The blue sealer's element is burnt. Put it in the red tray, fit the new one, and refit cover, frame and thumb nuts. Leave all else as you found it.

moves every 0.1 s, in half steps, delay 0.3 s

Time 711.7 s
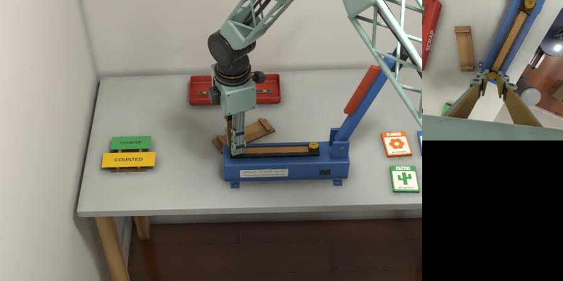C545 R500839582500600499522500402025e551662529

R497500500502578501500
R497500500500578500500
R499500502500580500500
R499500502502580501500
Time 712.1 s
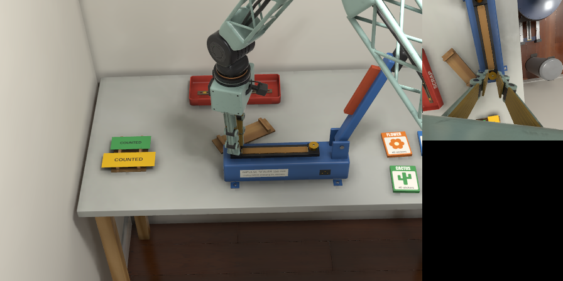C545 R500839582500600500462500408024e551662529

R499500502502578501500
R499500502500578500500
R499500502499578502500
R499500502502578501500
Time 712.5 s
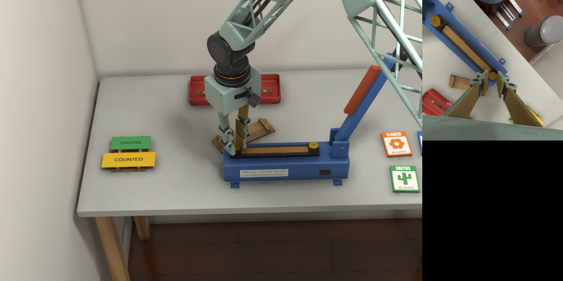C545 R500839582500600501415500447024e551662529

R499500502502580501500
R499500502500580500500
R499500502499578502500
R500500500500578500500
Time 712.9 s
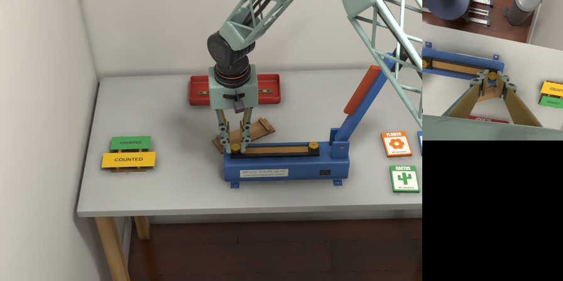C545 R500839582500600500400500505024e551662529

R500500500502578501500
R500500500502578501500
R499500502500580500500
R499500502498580499500
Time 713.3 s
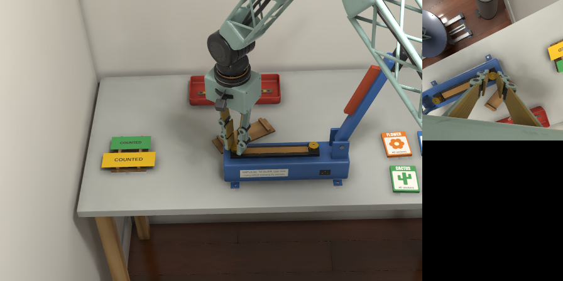C545 R500839582500600500421500561024e551663529

R500500500500580500500
R500500500500580503500
R500500500500578503500
R499500502500578500500
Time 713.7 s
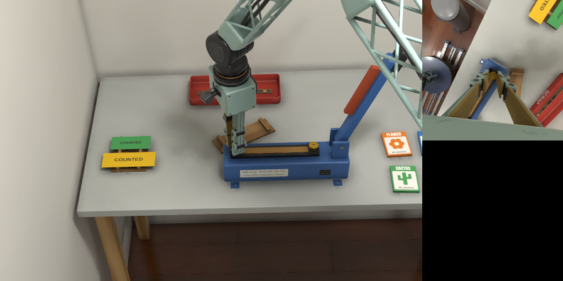C545 R500839582501600500471500596024e550663529

R499500502500578497500
R500500500500570500510
R500500500502540501508
hold
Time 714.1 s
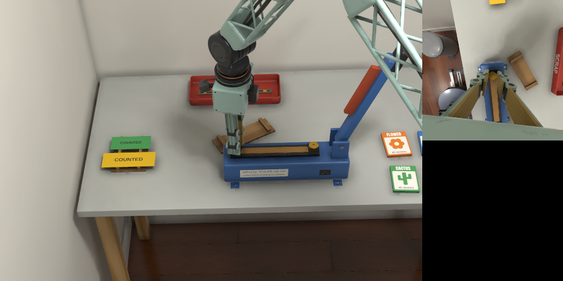C545 R500840582500600500531500595024e551662529

hold
R500500500500488500500
R498500499500458500500
R500500500500432500500
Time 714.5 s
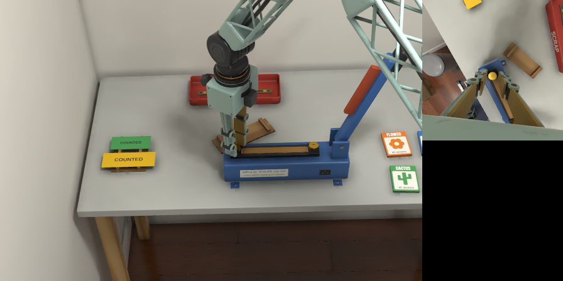C545 R500840582500600500554500584033e551662529

R500500500500422500500
R500500500500420500500
R500500500500420500500
R500500500500420500500
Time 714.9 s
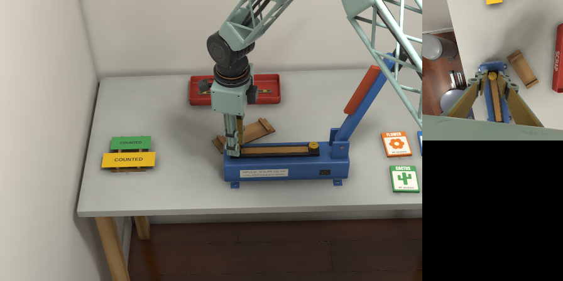C545 R500839582500600501520499598033e550662529

R500500500500420500500
R500500500500420500500
R500500500500422500500
R500500500498422499500
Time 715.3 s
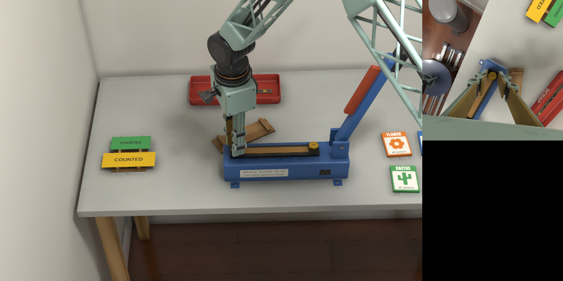C545 R500839582500600501460499592033e551662529

R500500500498420499500
R500500500500420500500
R500500500500420500500
R500500500500420500500
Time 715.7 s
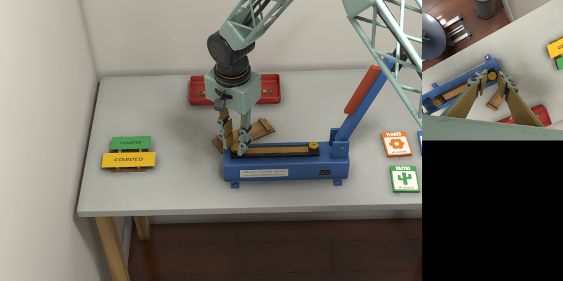C545 R500839582500600500414500552033e551662529

R500500500500422500500
R500500500500422500500
R500500500500420500500
R500500500500420500500
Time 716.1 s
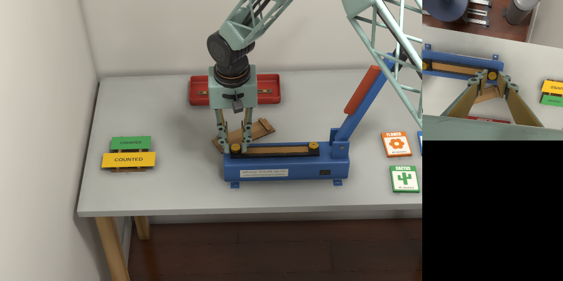C545 R500840582500600500400500500033e551662529

R500500500500422500500
R500500500500422500500
R500500500500420500500
R500500500500420500500
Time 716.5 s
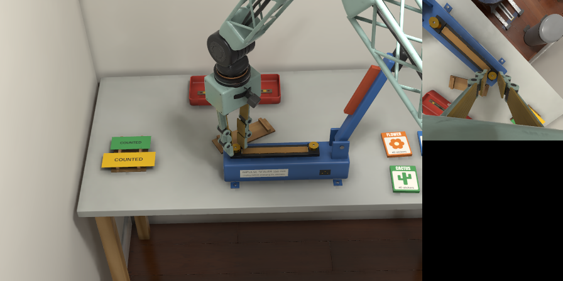C545 R500839582500600500423500437033e551662529

R500500500500422500500
R500500500500420500500
R500500500500420500500
R500500500500422500500
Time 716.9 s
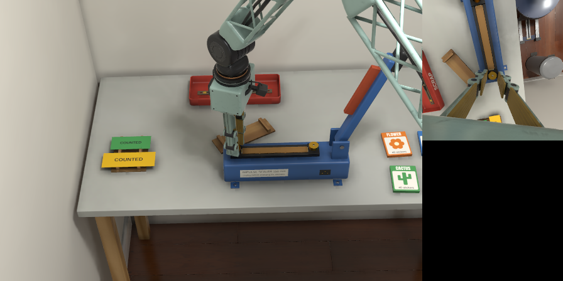C545 R500840582500600500473500404033e551662529

R500500500500422500500
R500500500500444500500
hold
hold
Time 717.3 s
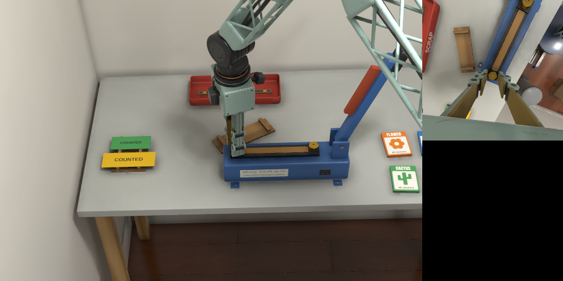C545 R500840582500600500534500406033e551663529

R500500500500500500483
hold
hold
hold
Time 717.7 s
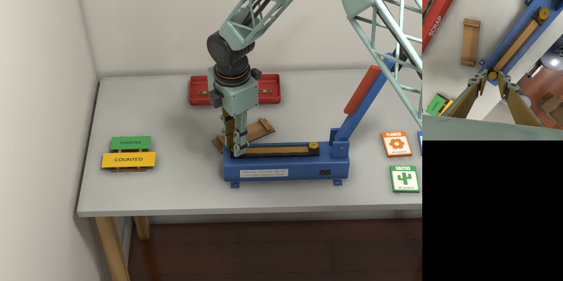C545 R500840582500600500549500413033e550663529

hold
hold
R500498500502502501500
R500500500502526501500
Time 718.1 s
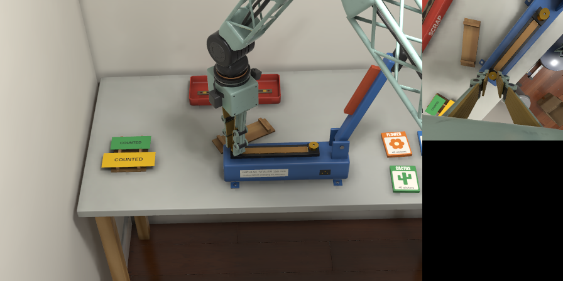C545 R500840582500600500550500413024e550663529

R500500500500556500500
R500500500500574500500
R500500500500578500500
R500500500500572500500
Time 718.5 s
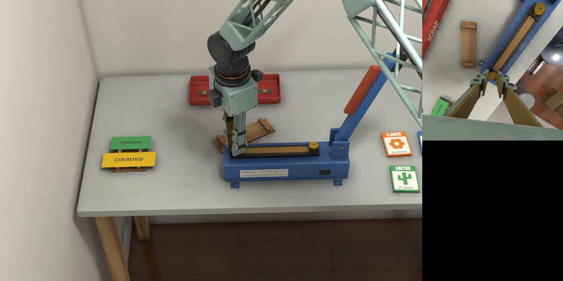C545 R500840582500600500537500407024e551663529

R500500500500542500500
hold
hold
R500500500500504500500
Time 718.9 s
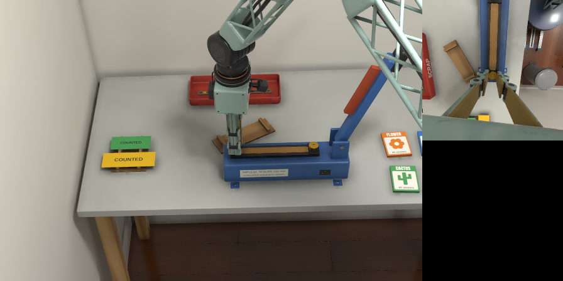C545 R500840582500600500483500401024e551663529

R500500500500528500500
R500500500500554500500
R500500500500566500500
R500500500500566500500
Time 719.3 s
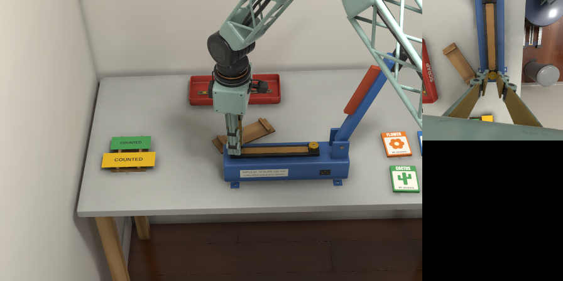C545 R500840582500600500478500402024e551663529

R500500500500566500500
R500500500500566500500
R500500500500566500500
R500500500500568500500
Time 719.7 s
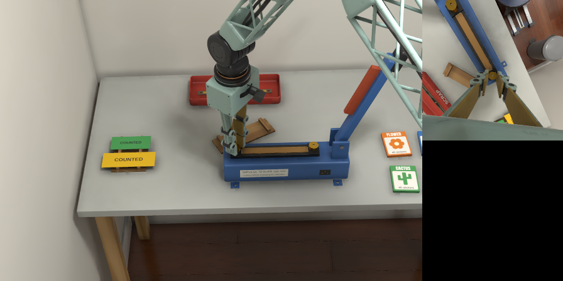C545 R500840582500600500434500425024e551663529

R500500500500568500500
R498500499500564500500
R500500500500478500500
hold
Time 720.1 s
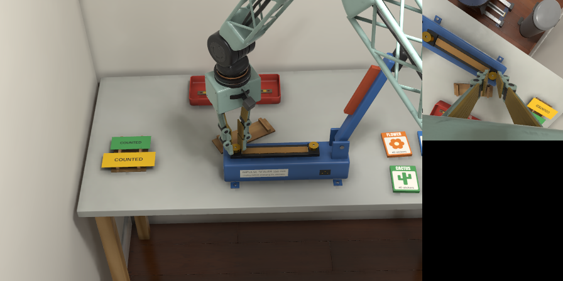C545 R500840582500600500406500467024e551663529

hold
R500500500500494500500
hold
R500500500500514500500
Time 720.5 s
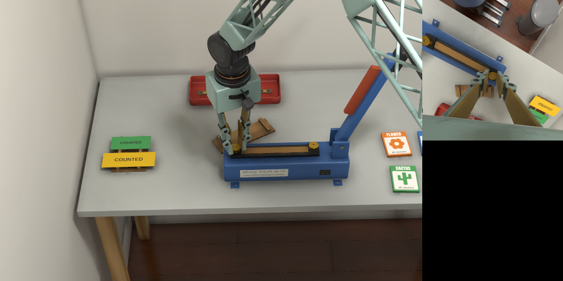C545 R500840582500600500407500464024e551663529

R500500500500546500500
R500500500500568500500
R500500500500548500500
R500500500500518500514
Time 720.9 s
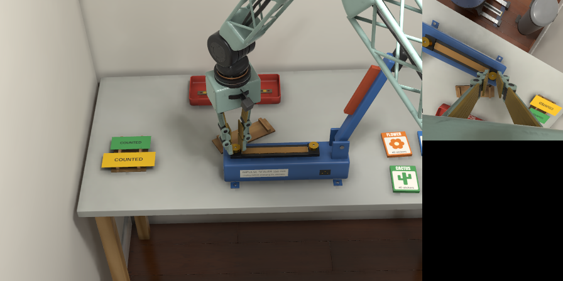C545 R500840582500600500404500472024e551663529

hold
hold
hold
R500498500
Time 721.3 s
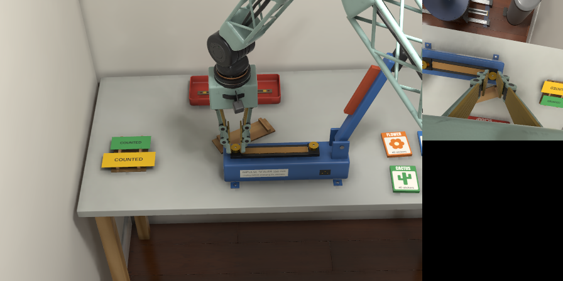C545 R500840582500600500400500499026e550663529

R500492500
R500482500500500500522
R500474500
R501466498503500503500
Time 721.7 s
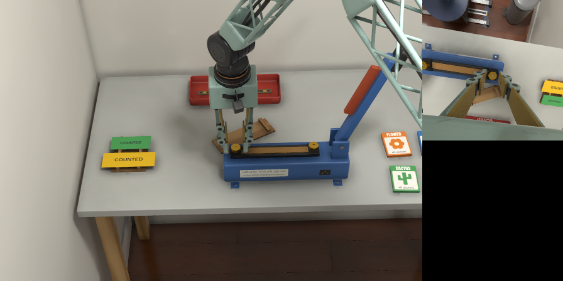C545 R500839582500600500400500500038e551662529

R503452497506500508500
R505434494512500513500
R508422494520500520500
R509416489525500524500
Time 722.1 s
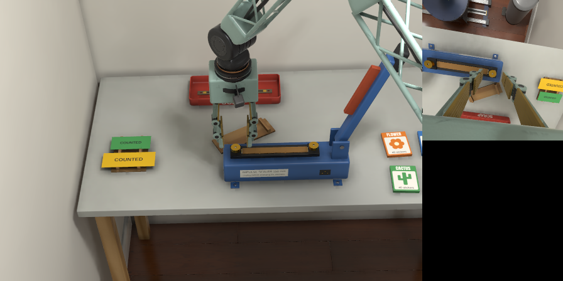C545 R500833582498600502400498500060e553659527

R512418489523500522500
R508430491517500517500
R505456494511500509500
R504480495505500504500
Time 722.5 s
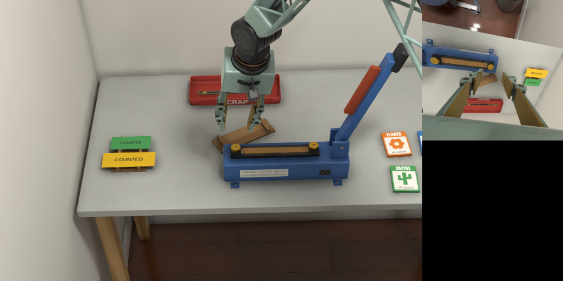C545 R502816580483597517401483498060e565643515

R501496498
R502500501
R500500500
hold
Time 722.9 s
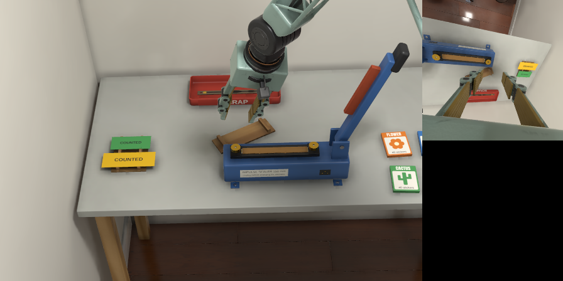C545 R503807579476594525403476497060e573634506

hold
hold
hold
hold
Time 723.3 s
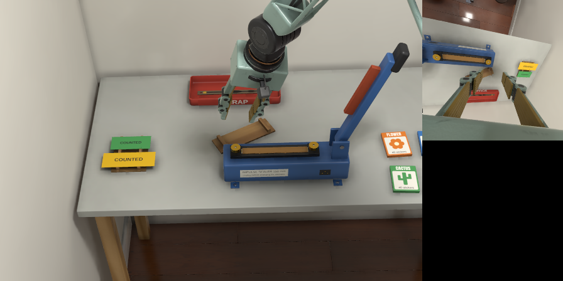C545 R503807579476594524403476497060e573634506

hold
hold
hold
hold
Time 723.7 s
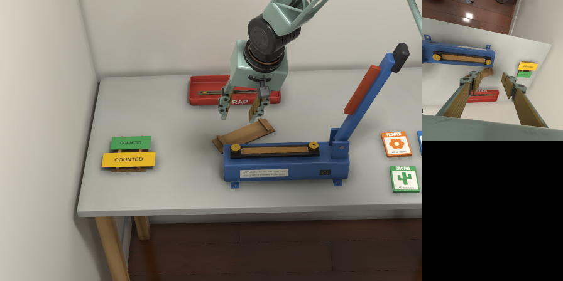C545 R503807579476594524403476497060e573634506

done
